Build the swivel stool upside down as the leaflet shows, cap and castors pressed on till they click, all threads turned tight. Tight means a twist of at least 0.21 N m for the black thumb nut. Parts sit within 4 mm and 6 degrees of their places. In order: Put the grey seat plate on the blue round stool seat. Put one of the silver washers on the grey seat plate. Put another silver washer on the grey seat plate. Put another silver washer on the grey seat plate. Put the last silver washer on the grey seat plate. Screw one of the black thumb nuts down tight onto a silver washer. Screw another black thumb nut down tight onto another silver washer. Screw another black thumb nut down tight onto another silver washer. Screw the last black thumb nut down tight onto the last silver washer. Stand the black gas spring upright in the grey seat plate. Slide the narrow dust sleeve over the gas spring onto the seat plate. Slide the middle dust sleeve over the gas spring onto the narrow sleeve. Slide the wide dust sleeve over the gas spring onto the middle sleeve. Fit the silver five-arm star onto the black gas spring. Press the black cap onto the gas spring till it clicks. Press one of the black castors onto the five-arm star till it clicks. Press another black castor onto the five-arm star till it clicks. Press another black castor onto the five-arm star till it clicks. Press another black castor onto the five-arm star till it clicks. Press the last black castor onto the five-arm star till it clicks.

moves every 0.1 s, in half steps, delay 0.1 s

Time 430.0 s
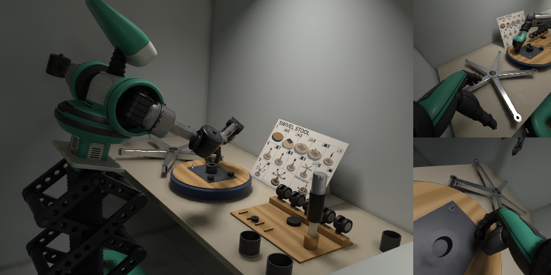C517 R514673719500600500428500570021t515527624i523564625m506563625r490540562l479539555e505620627 L410635794513588454403500474096t515512623i521394624m504394625r488393622l472396602e337576744

hold
R500498500500504500500i499490497r500501497l500501498
R500500500500524500500
R500500498500546500500
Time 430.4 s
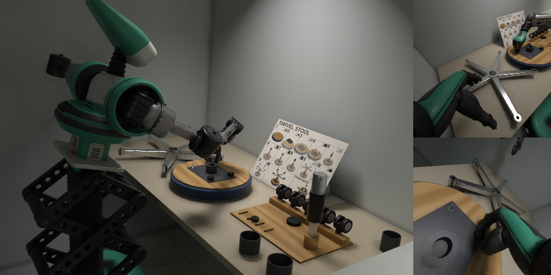C517 R515673719500600500430500572021t515527624i524564625m506562626r491540558l479540553e506620627 L410635794513588454403500474096t515512623i521394624m504394625r488393622l472396602e337576744

R500498498500556500500t503523493r499501499l500501499
R500500498500558500500t504524492i498490497m499488495
R500500498500560502500t506527490i498488496m499486493r500501499
R500500498500560502500t506529489r500502499l500501499
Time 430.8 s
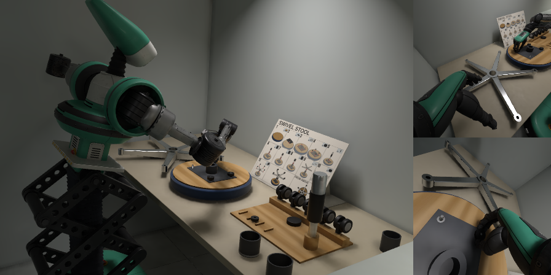C517 R514673719501600500464500593021t513528624i524563625m506563626r490541557l479541551e507624617 L410635794513588454403500474096t515512623i521394624m504394625r488393622l472396602e337576744

R498500498498558500500t507530488i498487495m499485492
R498500500498558500500t507531488i498486495m499484492
R500500500500560500500t509530488m499483492
R500500500500560500500
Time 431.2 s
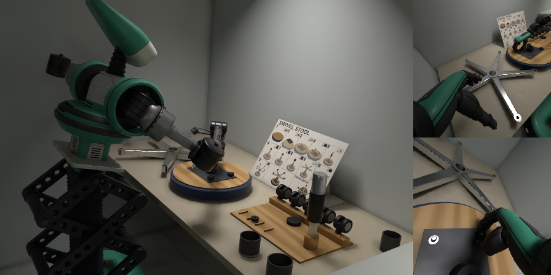C517 R514673719500600500505500600020t511529624i524563625m506564625r490543556l478542551e507627611 L410635794513588454403500474096t515512623i521394624m504394625r488393622l472396602e337576744

R500500498498560500500
R500502498498560500500t512530488
R500502500500562500500
R500502498500558500500t515530488m500482492
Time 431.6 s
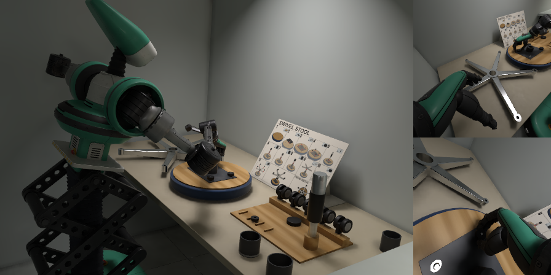C517 R514673719500600501546499589019t509529623i525562625m506564625r490543556l478542551e504631611 L410635795513588454403500474096t515512623i521394624m504394625r488393622l472396602e337576744

R500502498498546500500
R500502498498532500500
R502502498498524500500m498479491
R502502498498520502500
